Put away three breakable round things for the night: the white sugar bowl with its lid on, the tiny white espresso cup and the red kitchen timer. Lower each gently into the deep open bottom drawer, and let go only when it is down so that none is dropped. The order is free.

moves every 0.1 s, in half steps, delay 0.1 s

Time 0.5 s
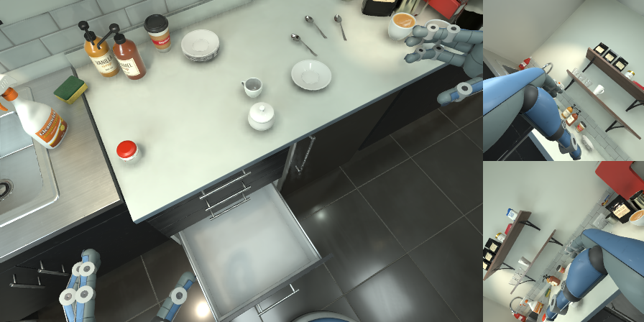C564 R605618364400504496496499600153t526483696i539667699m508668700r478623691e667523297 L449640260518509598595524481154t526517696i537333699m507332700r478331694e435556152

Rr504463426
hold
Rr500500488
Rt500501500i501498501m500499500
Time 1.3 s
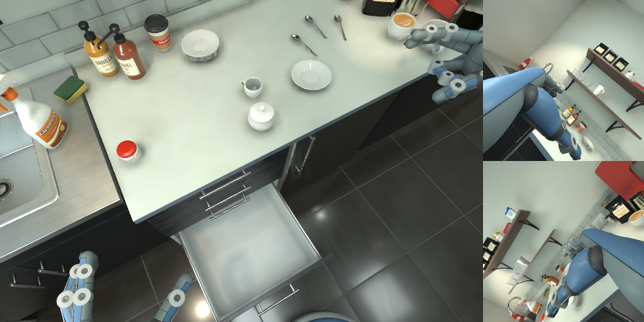C564 R602620365400507497497499600134t526494698i542652700m511656700r481564607e664522297 L447640258518509598595524481154t526517696i537333699m507332700r478331694e434555149

R415544508501512475500t500504500i500496500m500488500 L440498449
R399554509498514469500i500496500m500495500 L441498448
R389560510499518466500t500503498i500497500m500495500 L451498455
R386562512497518464500t500498500i500499500m500499500e356490488 L463496466
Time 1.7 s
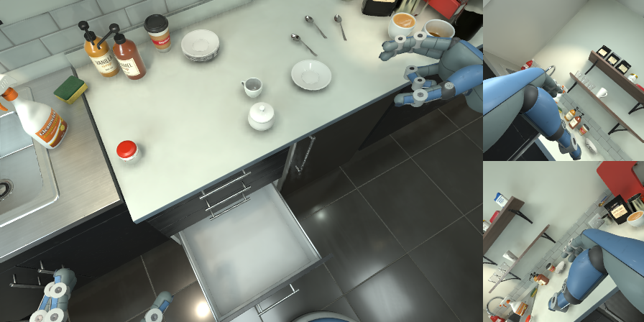C564 R588628368402521503503499600122t527499698i542647700m511647700r481564607e654521297 L438640251518509598595524480154t526517696i537333699m507332700r478331694e433554142

R385562514497518464500t500508501i500494500m500493500r500501498e342494479 L477496478
R385562514496518463500t500504500i500498500m500498500r500501500e333500469
R383562512494518464500t500502499e329504459
R383562512494518464500t500500499r500500501e324512450
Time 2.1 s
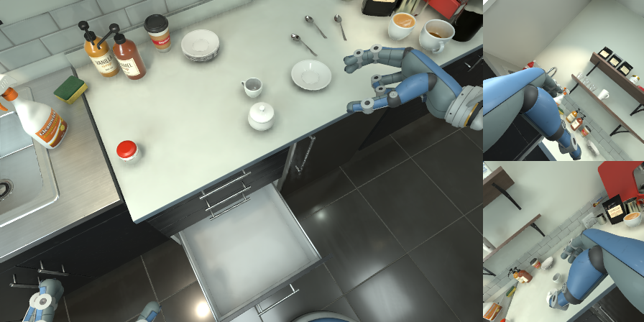C564 R566643372411543514515500599112t527505698i542642700m511642700r481565606e623520293 L434640247518509598595524480154t526517696i537333698m507332700r478331694e432552137

R383562512494516464500t500501500i500499500m500499500e321522439
R382564514494516464500t500514501i500493501m500493500r500500497
R383564512492518464500t500503500i500501500m500501500r500499500 L503498497
R386560512493518466500
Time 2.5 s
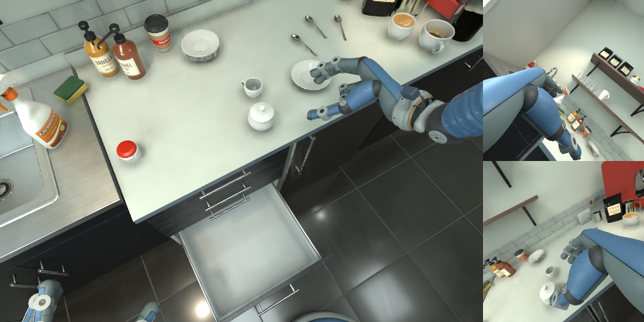C564 R548654375421559518523500597102t527511699i542639700m511639700r481565605e601522285 L433640247517509598595524481154t526517696i537333698m507332700r478331694e432552137

R398552513493516469500
R412546511494514473500r500500501
R430534510495512480500t500499500
R450524505498508486500
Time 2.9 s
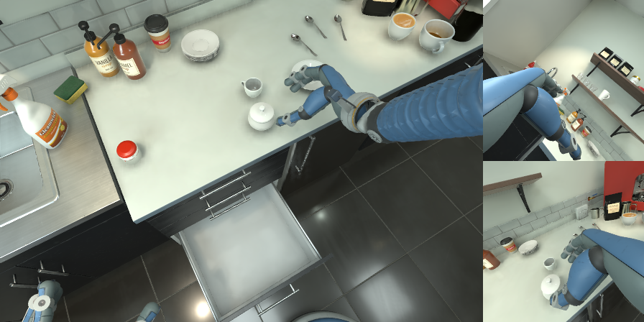C564 R531665377435573521531501595110t527507698i542643700m511643700r481564606e578529272 L433640247517509598595524481154t526517696i537333698m507332700r478331694e432552137

R472512504500506492500
R489504502
hold
hold
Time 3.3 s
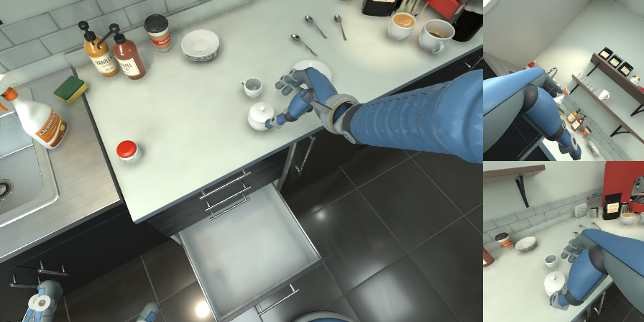C564 R525668378440577522534500594110t527507698i542643700m511643700r481564607e568534265 L434640247518509598595524481154t526517696i537333698m507332700r478331694e432552137

hold
R503498500500500500500
hold
L504494499
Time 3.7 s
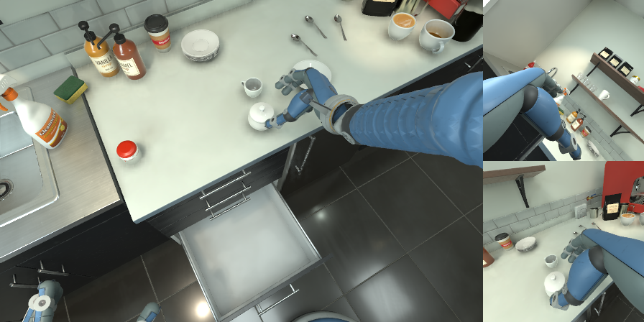C564 R525669378440577522534500594110t527507698i542643700m511643700r481564607e568535265 L434640247518509598595524481154t526517696i537333698m507332700r478331694e432552137

L506492500
hold
R504496499
hold
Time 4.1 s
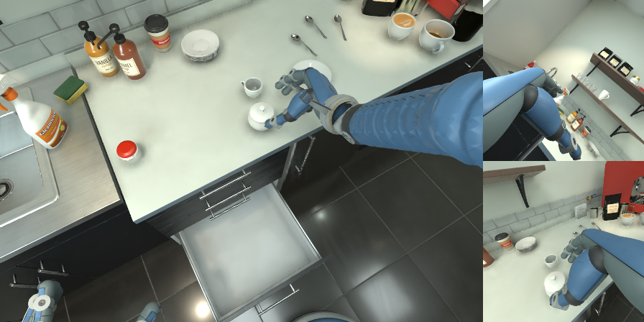C564 R525669378440577522534500594110t527507698i542643700m511643700r481564607e568535265 L434639247518509598595524481154t526517696i537333698m507332700r478331694e432552137

hold
R500510503t500502500i500497500m500497500
R494526505t500505500r500500499
R488550511t500502500r500501500
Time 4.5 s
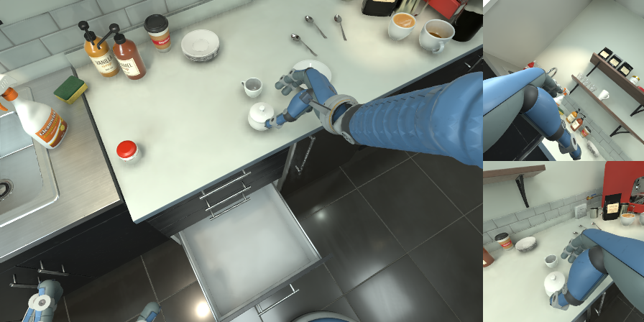C564 R525669378440577522534500594108t527508698i542642700m511642700r481564607e568535265 L434639247518509598595524481154t526517696i537333698m507332700r478331694e432552137

R481564515t500506500i500497500m500497500r500500499e483570535
R478570515t500499500i500499500m501500500r500500501e480578535
R477568513i500501500e478580526
R478558512i500501500m500501500e474576516
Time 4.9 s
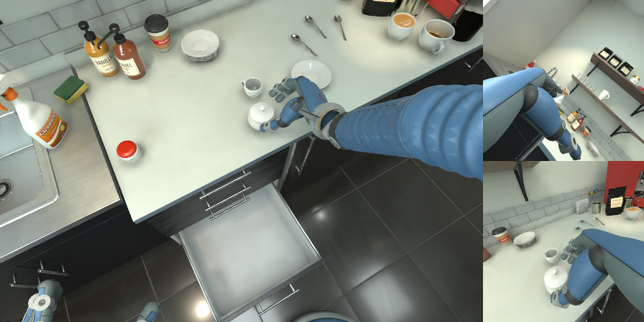C564 R521681381440577522534500594102t527511698i542639700m511640700r481564606e566544270 L434639247518509598595524481154t526517696i537333698m507332700r478331694e432552137

R481548509i500501500e476568509
R486532505e479556503
R491524502
R496512501
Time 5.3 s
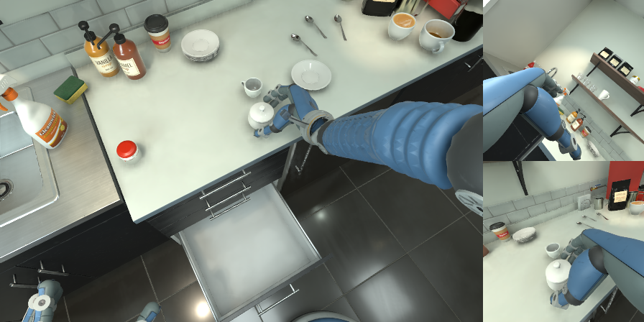C564 R517690382439577522534500594105t527509698i542640700m511640700r481564607e563553272 L434639247518509598595524481154t526517696i537333698m507332700r478331694e432552137

hold
hold
hold
hold
hold
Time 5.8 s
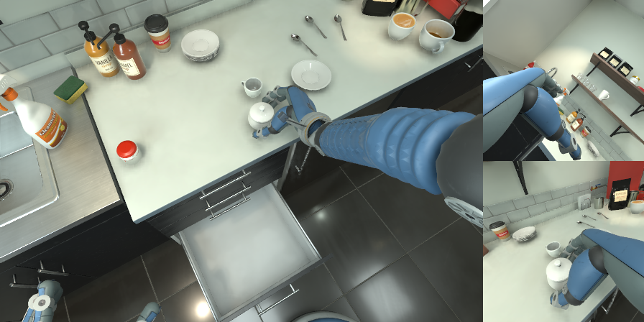C564 R517691382440577522534500594105t527509698i542640700m511640700r481564607e561556272 L434639247518509598595524481154t526517696i537333698m507332700r478331694e432552137

hold
R506496500
R506494500
hold
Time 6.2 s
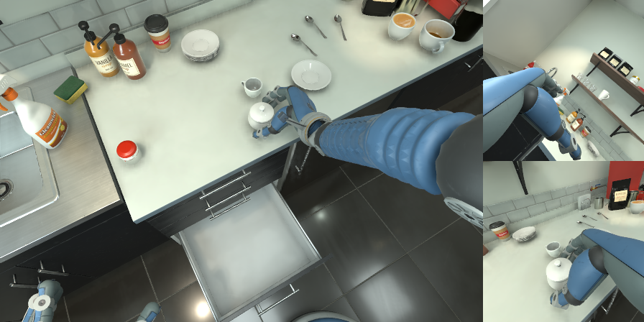C564 R517691382440577522534500594105t526509698i542640700m511640700r481564607e562556272 L434639247518509598595524481154t526517696i537333698m507332700r478331694e432552137

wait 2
Rt500503500i500497500m500497500
Rt500505500i500495500m500495500
Ri500495500m500495500
Rt500504500i500495500m500495500
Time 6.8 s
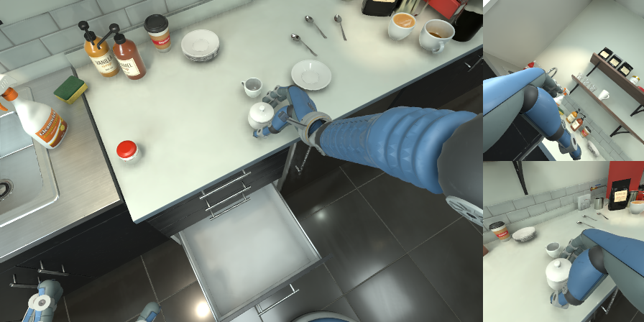C564 R517691383440577522534500594098t527513698i542637700m511637700r481564607e562556272 L434639247518509598595524481154t526517696i537333698m507332700r478331694e432552137

Rt500504500i500495500m500495500
Rt500504500i500495500m500495500
Rt500504500i500495500m500495500
Rt500504500i500495500m500495500
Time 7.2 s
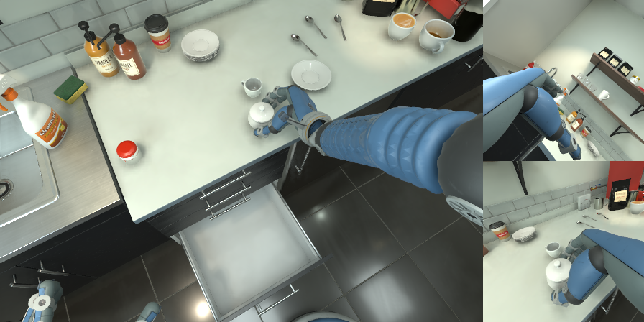C564 R517691383440577522534500594089t527517698i542631700m511632700r481564607e562556272 L434639247518509598595524481154t526517696i537333698m507332700r478331694e432552137

Rt500504500i500495500m500495500
Rt500504500i500495500m500495500
Rt500504500i500495500m500495500
Rt500505500i500498500m500498500r500500498
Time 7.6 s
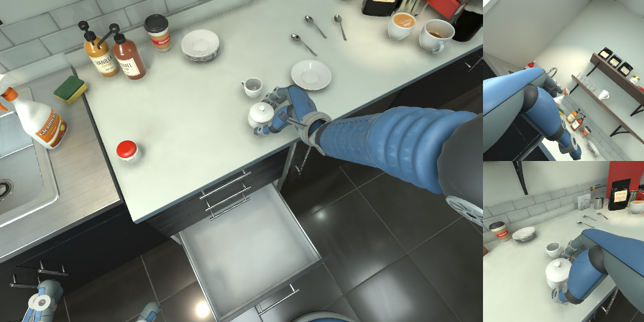C564 R517691383440577522534500594079t527520698i542625700m511625700r481564607e562556272 L434639247518509598595524481154t526517696i537333698m507332700r478331694e432552137

R504498499t500513499i500496500m500495499r500500495
Rt501521498i499492499m500492498
R504496499t501519498r500500495
R504490499t501521498i499489499m500489498r500500495
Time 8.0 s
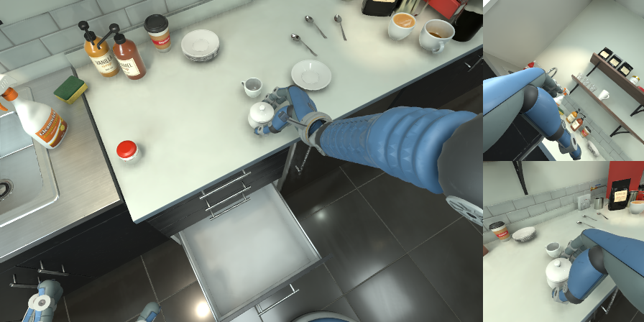C564 R517691382440577522534500594077t527522698i542625700m511625700r481564602e562556272 L434639247518509598595524481154t526517696i537333698m507332700r478331694e432552137

R506480497
R506464495r500501495
R506450492r500501496
R509440486r500501496
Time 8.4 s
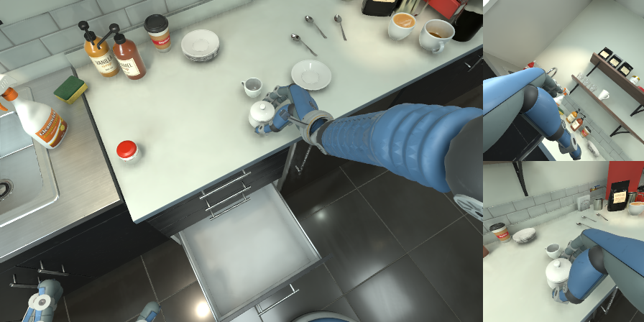C564 R518686382440577522535500594075t526523698i542623700m511624700r481565596e562551271 L434639247518509598595524481154t526517696i537333698m507332700r478331694e432552137

R513436482r500501496
R515444481
R512456484r500502497
R506474489
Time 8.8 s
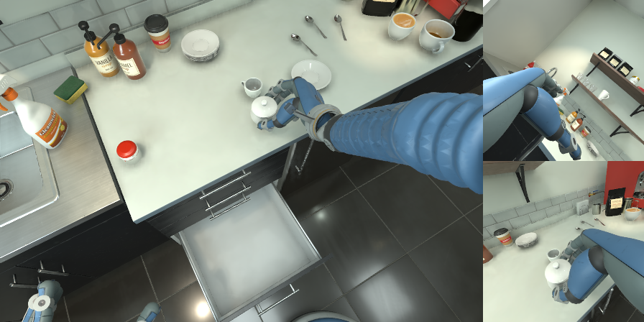C564 R520677379440577523535499594075t526523698i542623700m511624700r481567591e564543267 L434639247518508598595524481154t526517696i537333698m507332700r478331694e432552137

R504488496
hold
hold
hold
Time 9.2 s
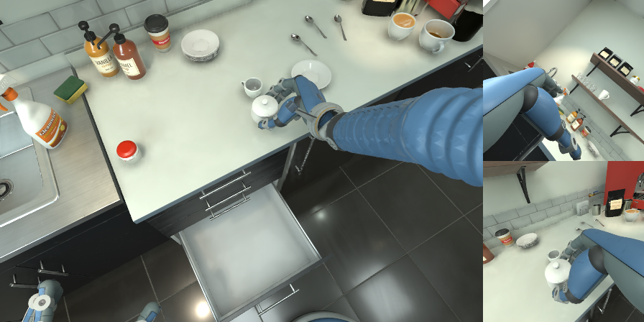C564 R520676378440577522534500594075t526523698i542623700m511624700r481568590e565541267 L434639247518509598595524481154t526517696i537333698m507332700r478331694e432552137

R503494486499496501500
R501496472500492500500
R499496452500488500500
R496496433500482500500
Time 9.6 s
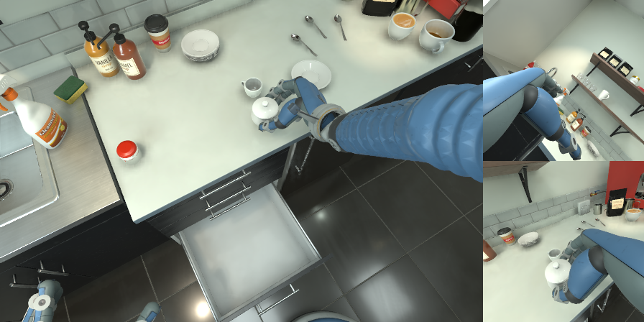C564 R520676375439577520532500595075t526523698i542623700m511624700r481568590e566540267 L434639247518509598595524481154t526517696i537333698m507332700r478331694e432552137

R492496412499476501500
R493496395499470501500
R491498381499466501500t503520498r500501499
R488498375499464501500
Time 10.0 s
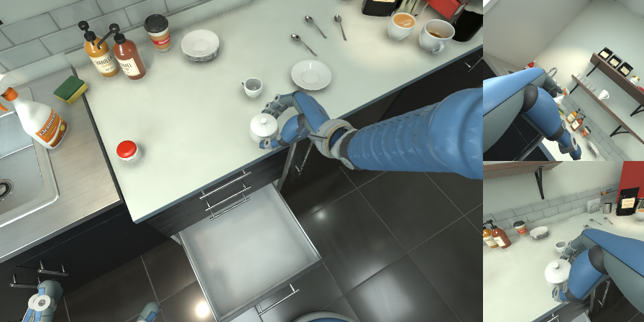C564 R518676359437577512518499598075t526523698i542623700m511624700r481568590e568535266 L434639247518509598595524481154t526517696i537333698m507332700r478331694e432552137

R484506373497462503500e534482528
R481514373496460501500e542488543
R477526377496458501500e533504548
R471536383496458501500e518522543
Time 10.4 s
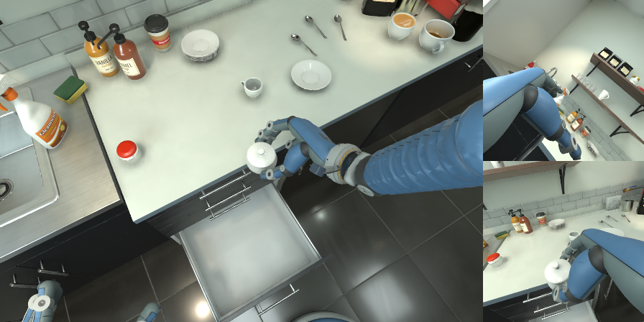C564 R514678334436577497493499600075t527522698i542623700m511624700r481569590e573530268 L434639247518509598595524481154t526517696i537333698m507332700r478331694e432552137

R466552390496458501500
R462566397497460503500
R458580411497460503500
R455590422497462503500e477594543
